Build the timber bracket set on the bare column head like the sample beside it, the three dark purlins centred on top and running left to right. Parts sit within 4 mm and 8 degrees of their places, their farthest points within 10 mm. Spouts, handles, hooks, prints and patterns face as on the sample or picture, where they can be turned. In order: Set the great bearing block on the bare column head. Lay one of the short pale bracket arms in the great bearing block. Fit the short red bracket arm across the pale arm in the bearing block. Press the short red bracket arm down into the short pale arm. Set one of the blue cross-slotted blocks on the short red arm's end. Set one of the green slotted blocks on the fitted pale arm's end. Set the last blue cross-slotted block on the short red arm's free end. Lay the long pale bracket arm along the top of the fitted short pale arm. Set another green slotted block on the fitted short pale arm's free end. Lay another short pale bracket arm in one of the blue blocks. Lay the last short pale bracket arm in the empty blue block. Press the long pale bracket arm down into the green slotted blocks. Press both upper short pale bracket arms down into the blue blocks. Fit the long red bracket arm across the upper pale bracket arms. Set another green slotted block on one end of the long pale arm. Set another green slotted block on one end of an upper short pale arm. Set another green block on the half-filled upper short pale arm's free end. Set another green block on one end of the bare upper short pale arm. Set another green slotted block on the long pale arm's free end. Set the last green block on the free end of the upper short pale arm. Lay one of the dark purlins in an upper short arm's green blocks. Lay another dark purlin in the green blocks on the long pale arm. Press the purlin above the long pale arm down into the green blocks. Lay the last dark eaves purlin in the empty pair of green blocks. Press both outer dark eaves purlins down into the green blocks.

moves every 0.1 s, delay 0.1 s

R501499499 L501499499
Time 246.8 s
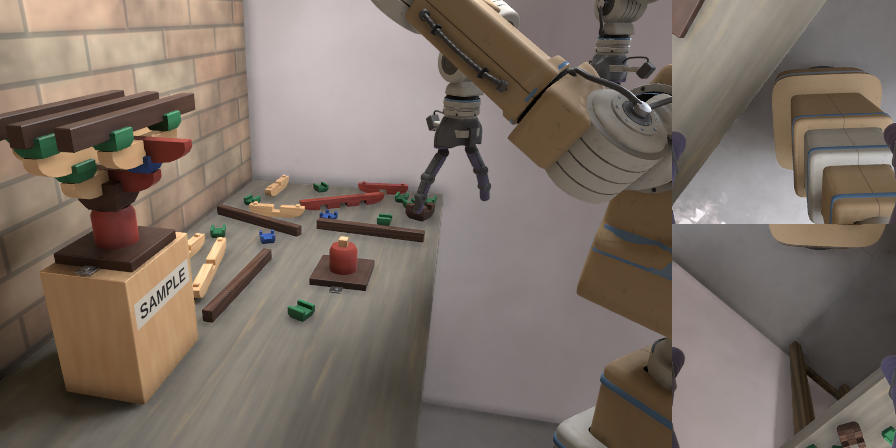C521 R630550512500600500411500455126t500426646i500574647e683472495 L550572469500600500589500546126t500575646i500426647e522487424

B502502499
B508507496
B516513492
B523519488
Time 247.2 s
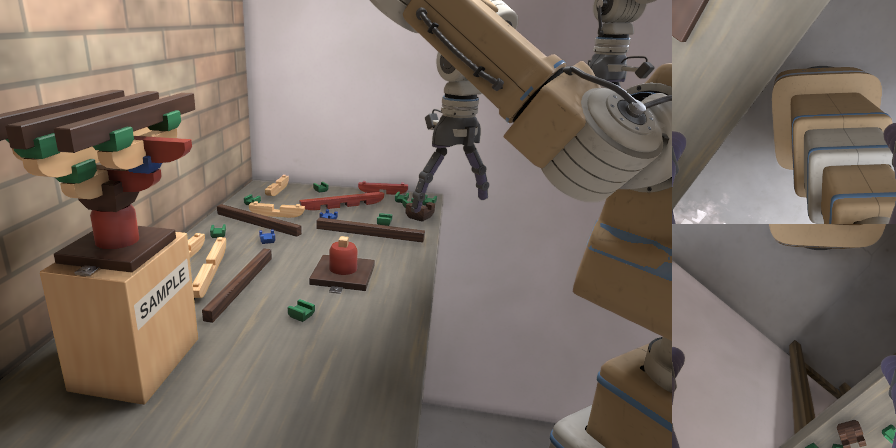C521 R629549512500600500411500455126t500426646i500574647e682472495 L549572471500600500589500545126t500575646i500426647e521487426

B530525484
B535529481
L500498498 B540533479
B543535478
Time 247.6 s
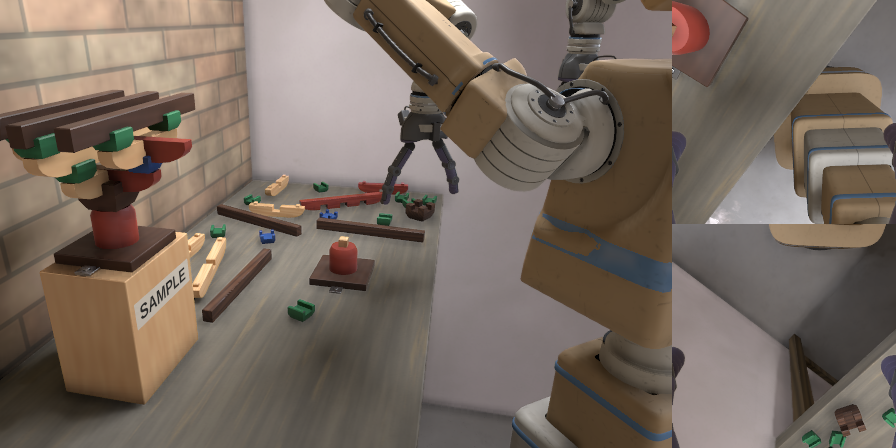C521 R617550520500600500408500460126t500426646i500574647e671473499 L536572482500600500591500540126t500575646i500426647e508487437

B544536477
B543536477
B540533479
B538531481
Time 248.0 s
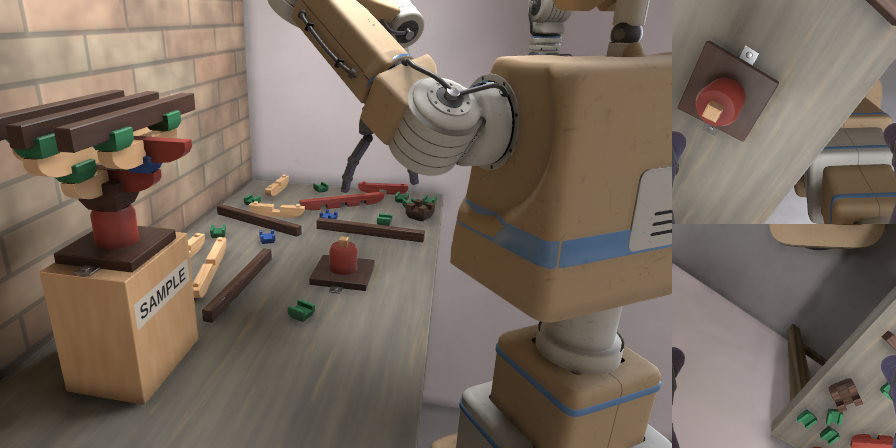C521 R603550530500600500406500466126t500426646i500574647e656472506 L519572498500600500594500534126t500575646i500426647e488487455

B533527483
B525521487
B518515491
B510509495
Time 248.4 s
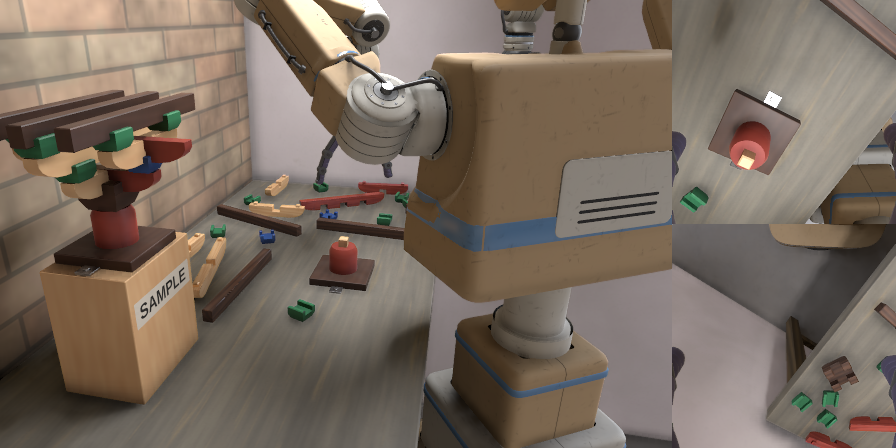C521 R593550538500600500405500470126t500426646i500574647e645472512 L508572510500600500595500530126t500575646i500426647e474487469

hold
hold
hold
hold
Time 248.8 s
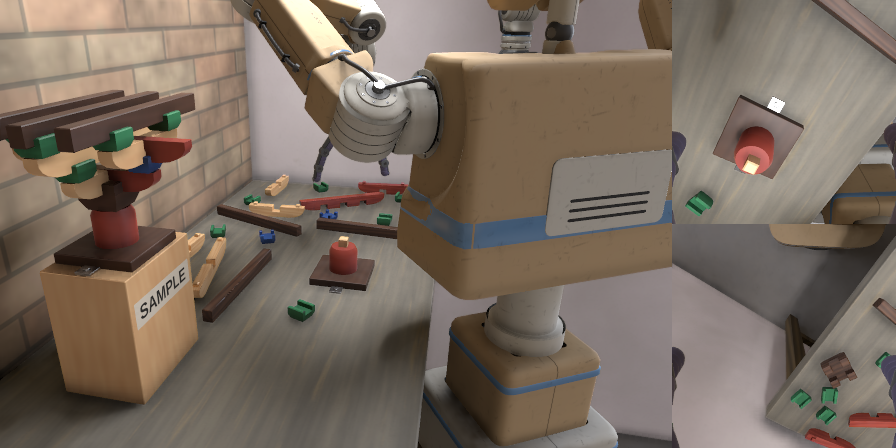C521 R593549539500600500404500471126t500426646i500574647e643472513 L507572511500600500596500529126t500575646i500426647e472487472

hold
hold
hold
R498502500t500504500i500496500 L495500498t500496500i500505500
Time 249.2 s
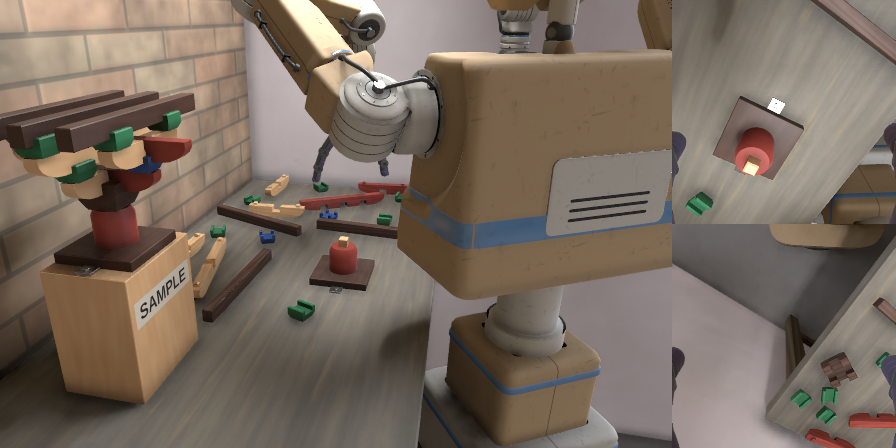C521 R592550539500600500404500471126t500426646i500574647e642472513 L507572511500600500596500530126t500575646i500426647e472487472

R495505502t500512500i500488500 L487501499500498500500t500488500i500512500
R491510505501499500500t500512500 L477503499500495500500t500488500i500512500
R487514508501498500500t500510499i500490499 L470504498500491500500t500490500i500511500
R483519510502496501500t500507500i500490500 L467504497500486500500t500493500i500511500e486501488
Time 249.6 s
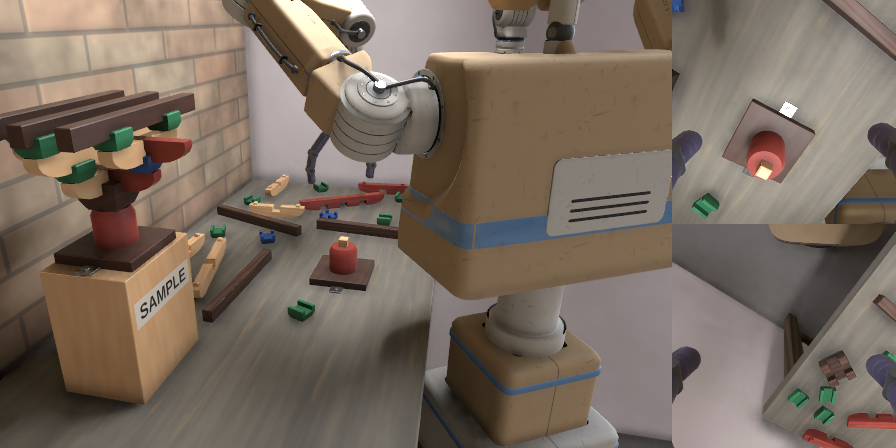C521 R589553541500600501405500470108t500438646i500562647e640474515 L500573511500600500594500534108t500563646i500438647e469488470

R481522511503494501500t500505500i500489500 L468504498501483500500t500495500i500511500e489499488
R480523512504492502500t500505500i500488500 L472503498501481501500t500495500i500511500
R481522512504491502500t500506500i500489500 L476503498500481501500t500494500i500511500
R483521511504491503500t500507500i500490500 L479502499500481501500t500493500i500511500
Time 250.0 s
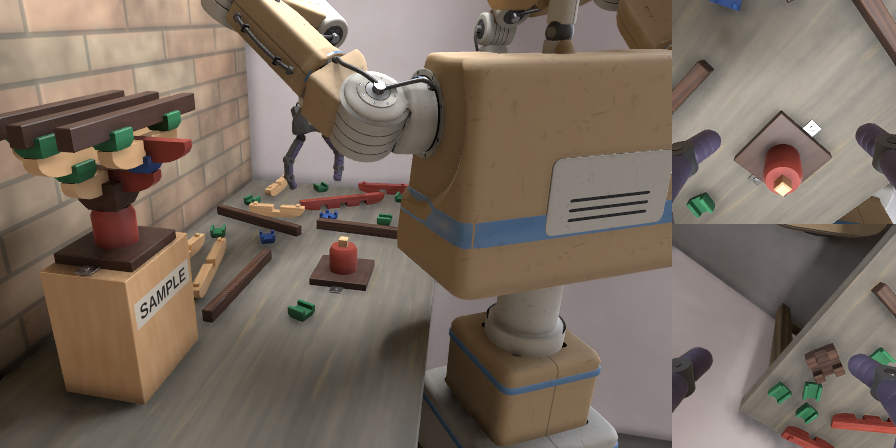C521 R581563546499600504408500461087t500445646i500549647e632479519 L487575511500600500582500557087t500555646i500451647e462489465

R483521511505490503500t500508500i500495500 L480503499500480501500t500492500i500511500
R483520510505490503500t500508500i500496500 L481502498501481501500t500492500i500512500
R483520510505490503500t500504500i500499500 L482502498501481500500t500492500i500512500
R484520510504490503500t500503500i500487499 L483502498500481500500t500492500i500505500
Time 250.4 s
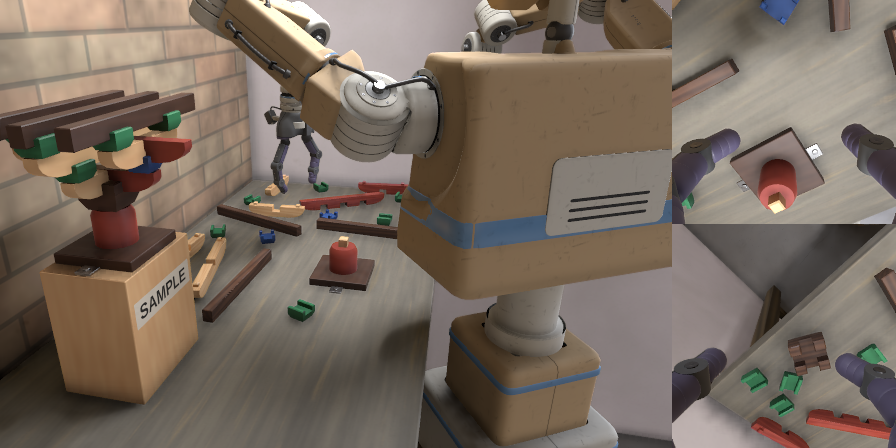C521 R573572552494599510415500448071t500455646i500542647e627485522 L477577510500600501563500578064t500545646i500465647e458491462

R485520510504489503500t500501500i500499500 L484502499500481501500t500492500i500504500
R485521511504490504500i500500499 L484502499500481501500t500489500
R484522511504490504500t500503500i500505500 L485502499500481501500t500497499i500508498
R483523511504490504500 L485502498500481501500t500488497i500521494
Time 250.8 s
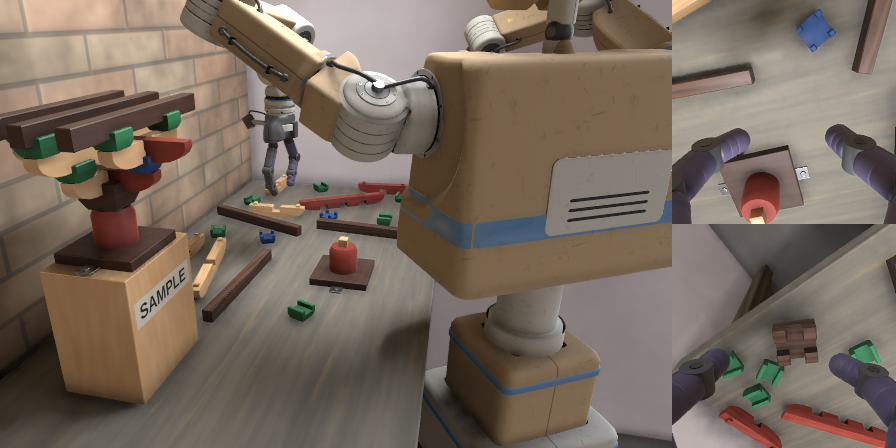C521 R566582557488598514424500435066t500456646i500538646e622491525 L470578510499600500538500592047t500534646i500470647e455494460

R483523510504491504500t500502500 L485502498500481501500t500495499i500505499
R484524510503492503500 L485502499500481500500t500487498i500511497
R485525511503494503500 L486502499500481500500t500502502i500488503
R487523508502496502500 L485502499500481501500t500504501e499502500
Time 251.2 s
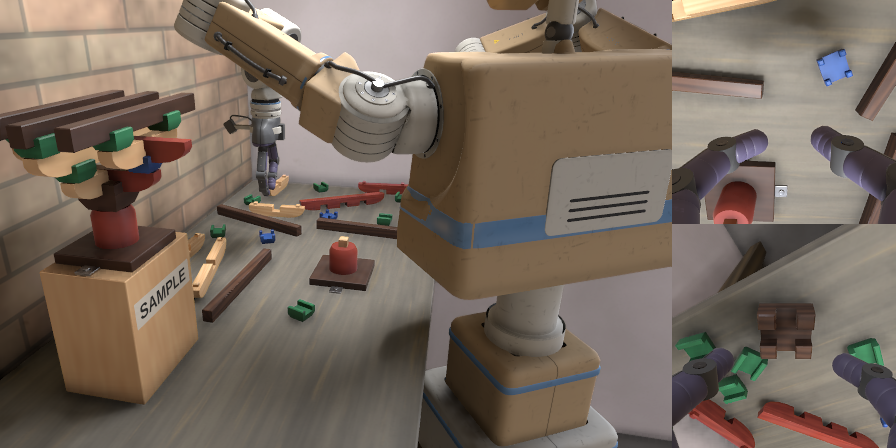C521 R558592562483597516433500426065t500459646i500540646e617499528 L463580510499600500511500599024t500524644i500483644e453496459

R491520506501498501500e490525504 L485502499500481501500
R496513503501499501500e496519504 L486501498500481501500t500502500
R500508501e498513503 L486502498500481501500
Re499508502 L486502498500481501500
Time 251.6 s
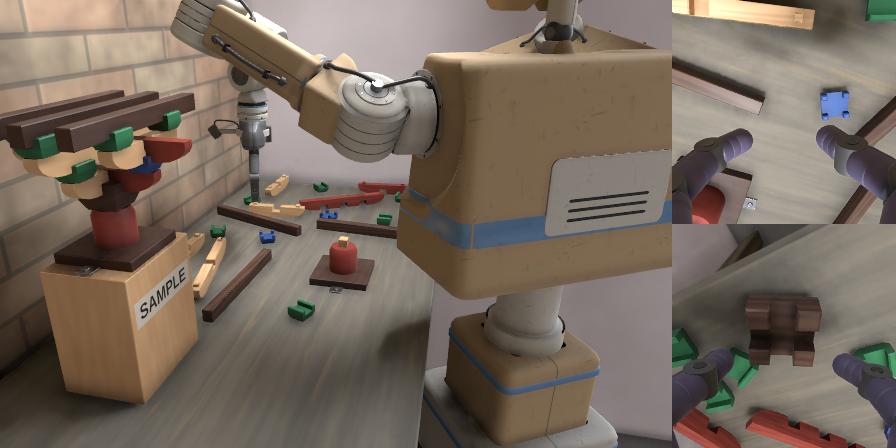C521 R554600564481597517435500424065t500459646i500540646e613508529 L456582510499600499483500598042t500530646i500471647e452498458

L485503499500481501500
L485503499500481501500
L485503499500481500500
L485503499501481500500
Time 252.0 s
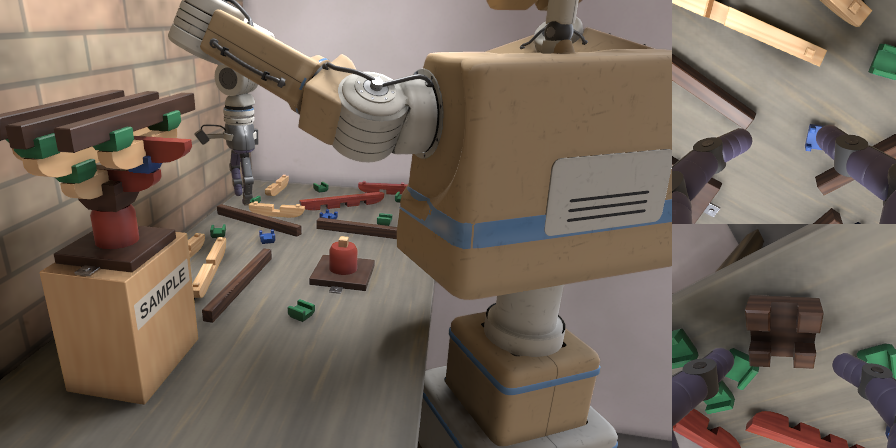C521 R554601564480597517435500424065t500459646i500540646e614510530 L449583510498600499456500590042t500530646i500471647e451500458

L484504498500481501500
L484504498500481501500
L483504499500481501500
L482505499500481501500
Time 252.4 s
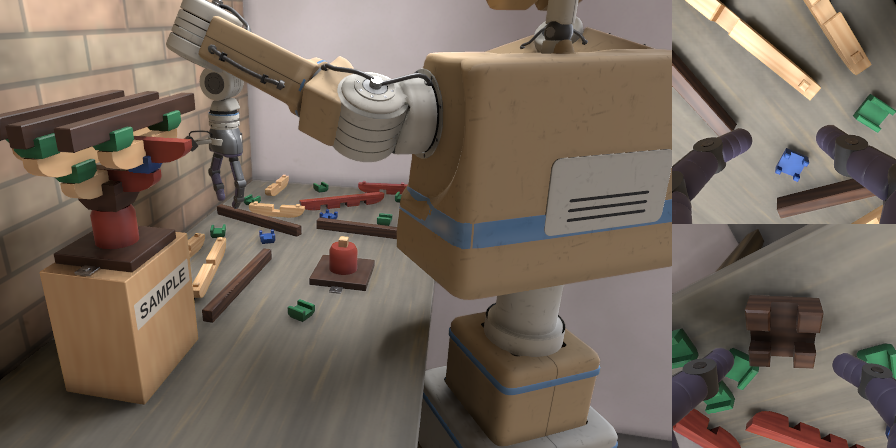C521 R554601564480597517435500424065t500459646i500540646e614510530 L442586510498600498433500574042t500530646i500471647e450503459

L482506499500481501500
L481507498500481500500
L479508498500481500500
L476512498500481501500
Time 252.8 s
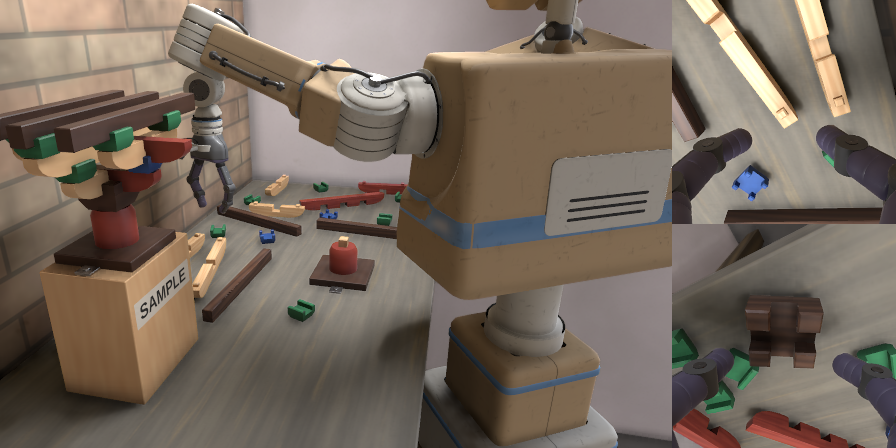C521 R554601564480597517435500424065t500459646i500540646e614510530 L433589509499600497414501552042t500530646i500471647e449506461

L475515499500482501500
L477519499500485501500
L482521499500490501500
L490517498500495501500
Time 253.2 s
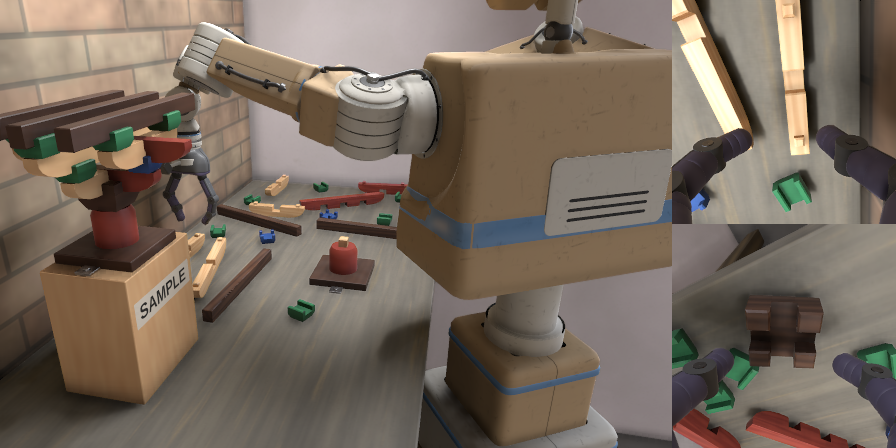C521 R554601565480597517435500424065t500459646i500540646e614510530 L422597509500600497404501530042t500530646i500471647e451513466

L497512498500498501500
L501505498
hold
hold
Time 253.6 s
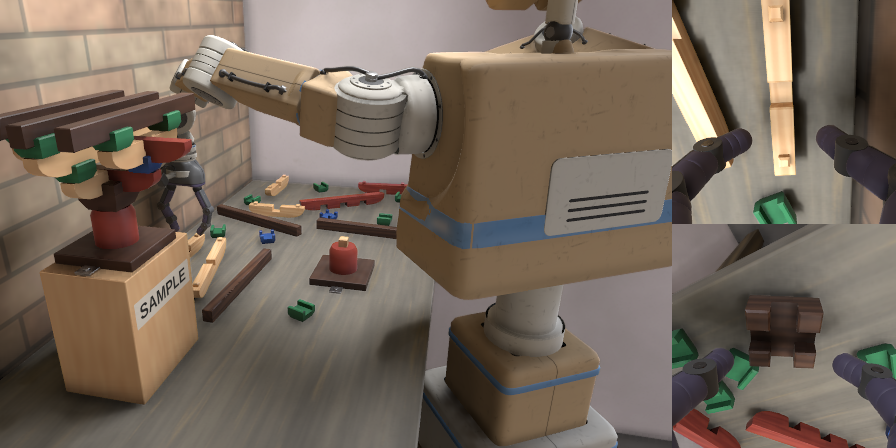C521 R554601564480597517435500424065t500459646i500540646e614510530 L420602509499600496404500527042t500530646i500471647e452518469

hold
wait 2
R502498498 L504497497
hold
R502498498 L503497497
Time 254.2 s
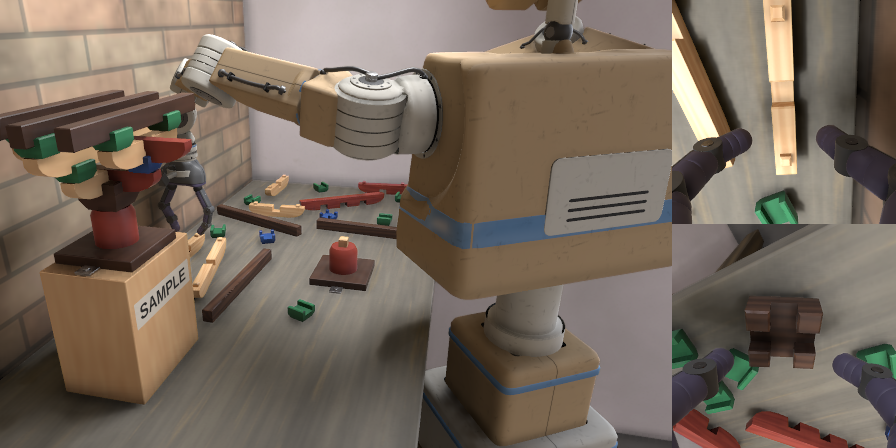C521 R554600564480597517435500424065t500459646i500540646e614510530 L420602509499600496404500527042t500530646i500471647e452517468

hold
hold
R502503500 L502504498501499500500t500496500i500505500
R502508501 L502511499
R501512500 L502515499500499499500t500496500i500505500
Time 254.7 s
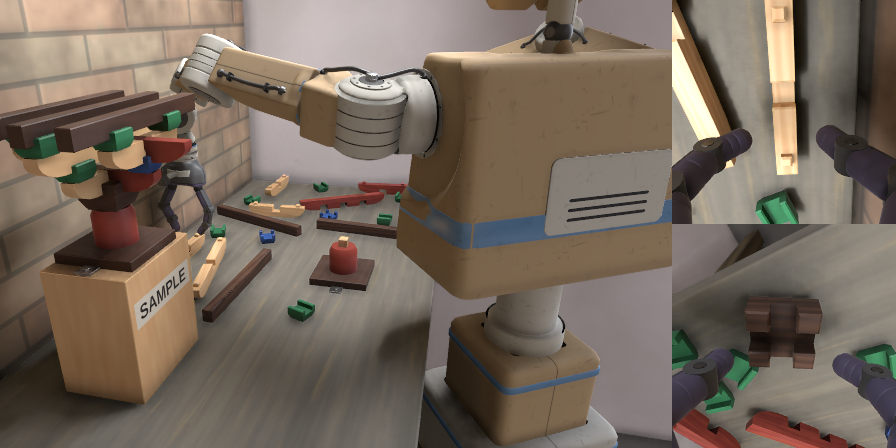C521 R554601564480597517435500424065t500459646i500540646e614510530 L421602509499600497403500526040t500529646i500472647e451517467

R501513500 L502514499t500496500i500505500
R501514499 L502511498t500496500i500505500
R502513499500501500500 L502507498t500496500i500505500
R502510499 L502502498t500496500i500505500
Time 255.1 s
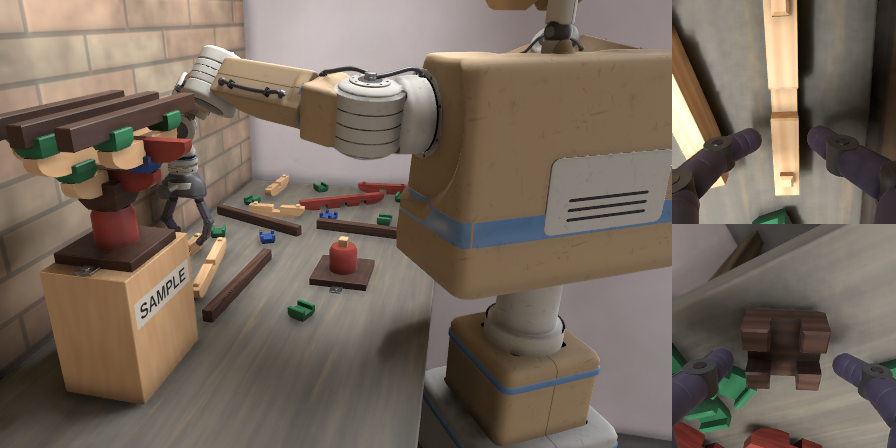C521 R554607565480597517435500424065t500459646i500540646e613514531 L421609509500600497403501525028t500523646i500478647e451522469

R502507499 Lt500496500i500505500
R502503499 Lt500496500i500505500
Lt500496500i500505500
R501499499 Lt500496500i500505500
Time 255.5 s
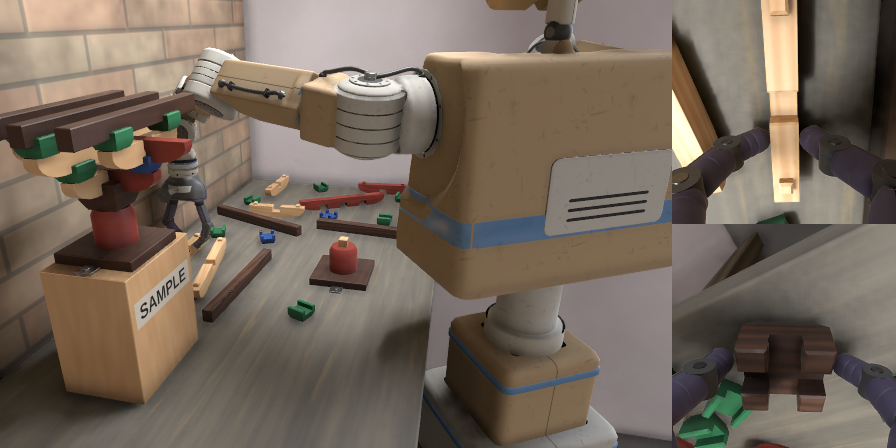C521 R554611565481597517434500425065t500459646i500540646e613517531 L420610509500600497403501525018t500518646i500484647e451522469

Lt500495498i500509496
Rt500506500i500494500 L502498498t500485493i500524488
Rt500512500i500488500 L502493498t500475487i500536478
Rt500512500i500488500 L503487498t500473486i500537476
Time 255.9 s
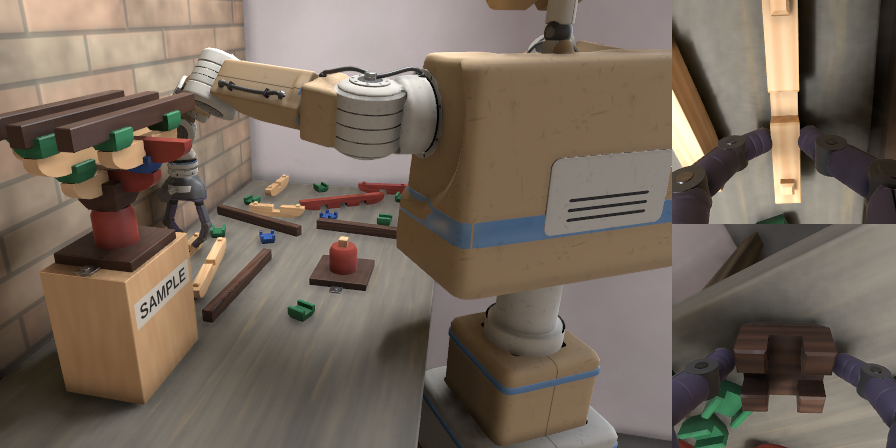C521 R554611565481597517434500425059t500462646i500538646e612517531 L420610509500600497403501525013t500516645i500487646e451522469

Rt500503499i500495499 L506478498t500473486i500538476
Rt500513497i500480495 L512471498500501500500
Rt500524492i500464487 L522466498500503500500t500474486
R502497499t500530489i500458482 L532464498500505500500
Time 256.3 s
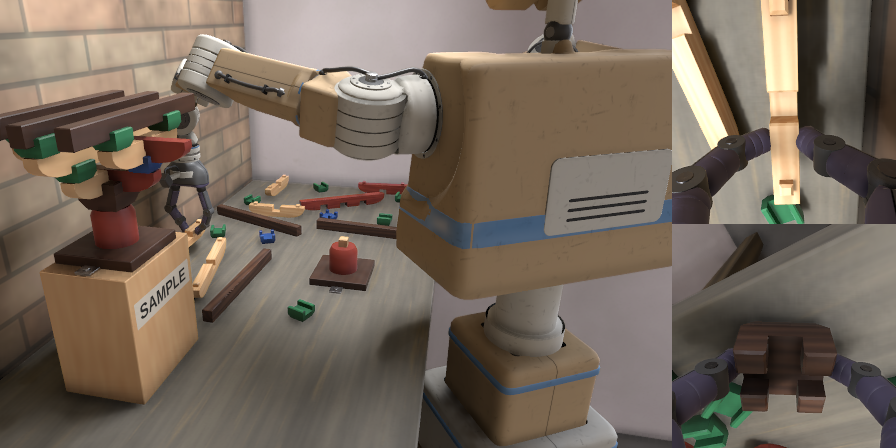C521 R554611565481597517434500425048t500467646i500532646e612517531 L423600509500600497404501526012t500515645i500487646e450517466

R502492499i500459483 L539468499500506500500e501474491
R501485499500499501500t500530489i500457481 L544472500499508500500e505474494
R501478497500495500500 L547478499499509500500e506480498
R501473496500490500500 L549482500500509499500e508481501
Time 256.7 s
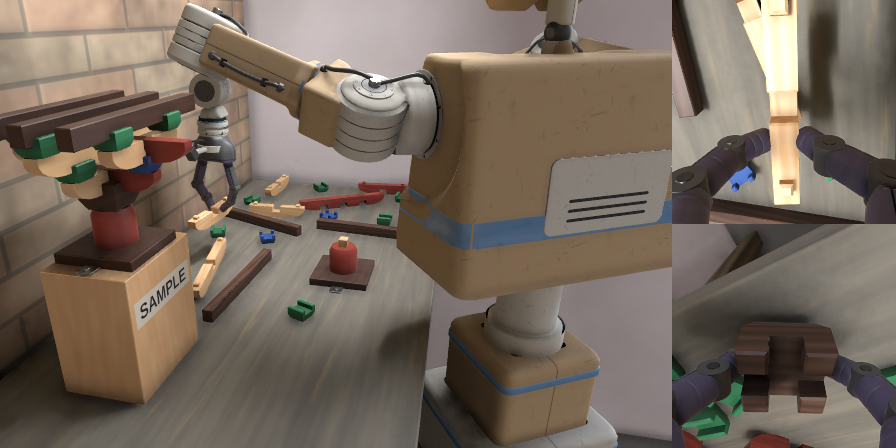C521 R554607565480597517435500424047t500468645i500532646e613515531 L439588510498600497407500536012t500515645i500487646e449506460

R500472493500485500500 L550488500500509499500e510483504
R499474491500482500500 L552492499499510499500e511488508
R499478490499481500500 L552496500499510499500e511494512
R498480488499480500500 L552500500500509499500e511497515
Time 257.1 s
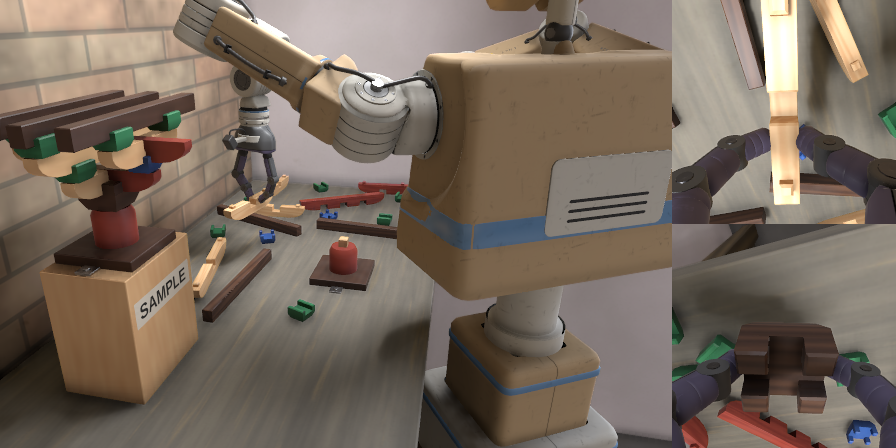C521 R553596562477597512454500411047t500468645i500532646e616507530 L460584510498600497413500549012t500515645i500487646e452499460

R497482486500480500500 L550505500500507499500
R497483484500481500500 L549508500500506499500
R497485482500484500500 L543510500500505499500
R496486481500486501500 L537510501
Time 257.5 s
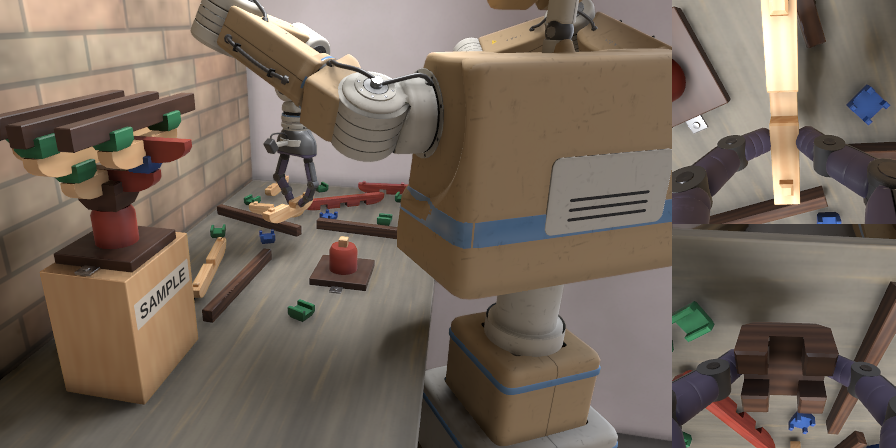C521 R551589556475597505481500402047t500468645i500532646e617501528 L481587510498600497418500558012t500515645i500487646e457498466

R496488482500491501500 L526508500
R497491486500495500500 L516505499500501500500
R499495491 L508502499
L504500499500500499500
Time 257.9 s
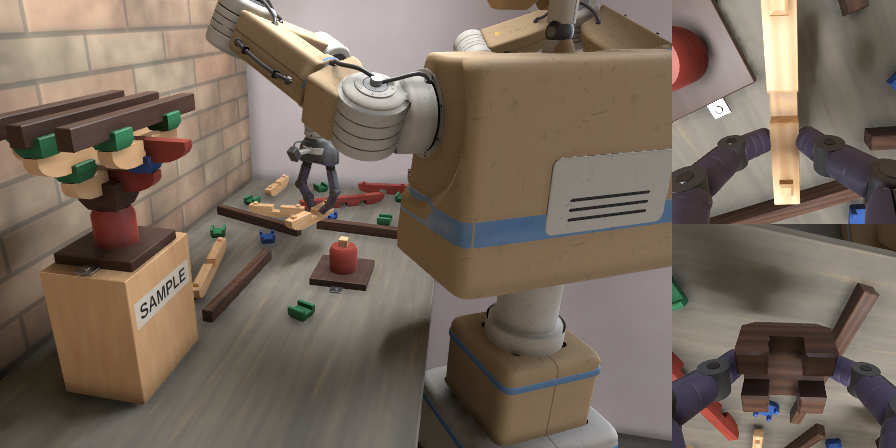C521 R549586549474597502493500400047t500468645i500532646e617497527 L490590510498600497420500559012t500515645i500487646e461500472

hold
hold
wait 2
L500498500
L499499500
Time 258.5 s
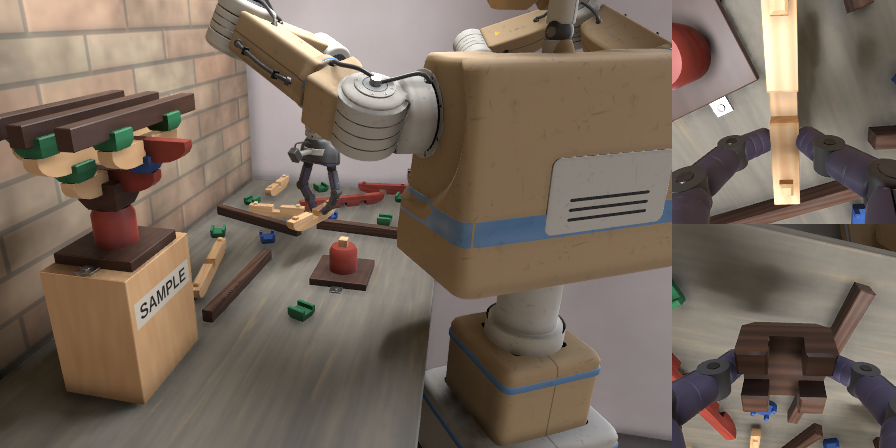C521 R549585549474597502493500400047t500468645i500532646e617497526 L490590510499600497419501559012t500515645i500487646e461500472

hold
hold
L501498499500500501500
hold
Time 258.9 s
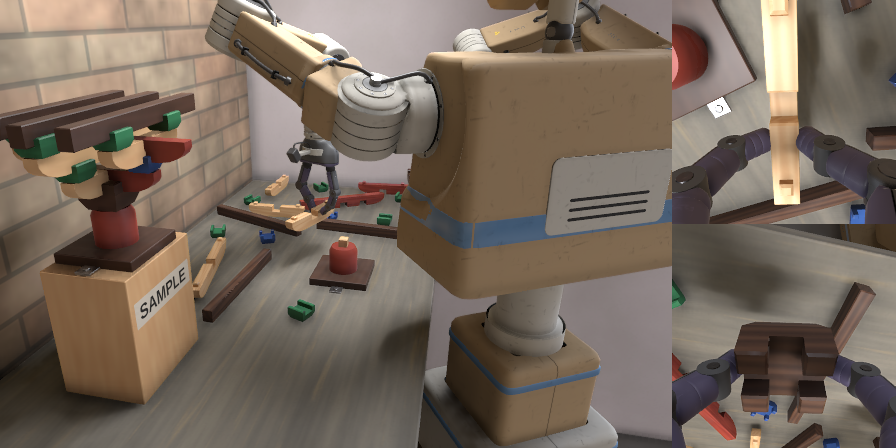C521 R549585549474597502493500400047t500468645i500532646e617497526 L490591510499600497419501559012t500515645i500487646e461500472

B500500503
B501498510
B503496522
B505494534
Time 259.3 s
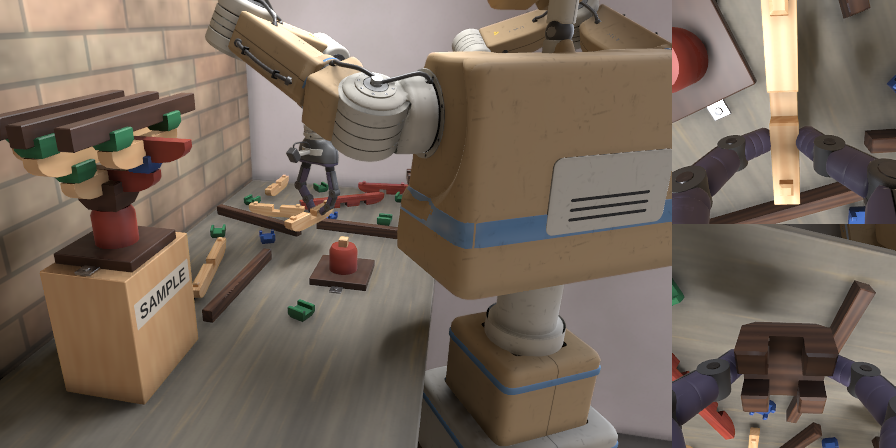C521 R548585549474597502494500400047t500468645i500532646e616497527 L489590509498600497419500558012t500515645i500487646e461500471

B506493544
B507491555
B508490564
B509488571
